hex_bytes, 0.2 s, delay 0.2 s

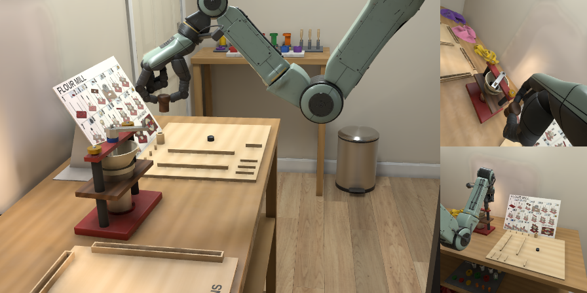R -148 338 1179, -5 100 0, -97 -5 -25, 14, tips 23 33 129, 24 78 131, 8 54 75, -14 51 68. Base. Camera 582, -1 36 93, 100 3 0

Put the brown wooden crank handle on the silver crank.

97E92C77D7EE8077E7FFF800800800800800800800800800800800800800800800
